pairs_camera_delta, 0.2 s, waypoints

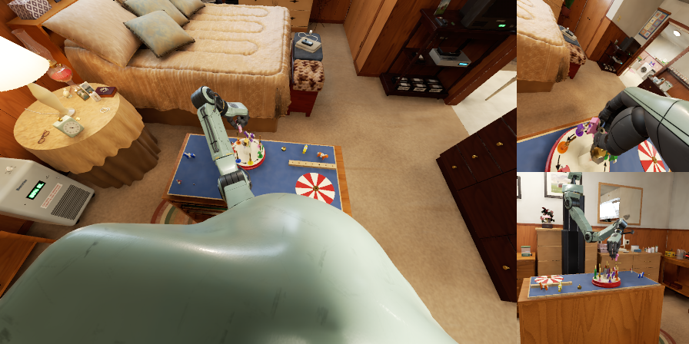R -99 -239 874, 5 46 89, 82 -52 23, 11, tips 19 41 149, 30 73 150, 8 69 150, -14 51 68. Base. Head 21 62. Camera 1636, 0 -48 -88

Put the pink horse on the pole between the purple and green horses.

position x=+52 y=-1 z=+5 rotation rx=+0.4 ry=-0.1 rz=-1.0 grip=-11 thumb thumb_x=+1 thumb_y=+10 thumb_z=-3 index index_x=+0 index_y=-5 index_z=-1 middle middle_x=+0 middle_y=-5 middle_z=-2 ring ring_x=+0 ring_y=+0 ring_z=+0 | base forward=+0 left=+0 turn_left=+0.0 | head pan=-0.1 tilt=+0.0
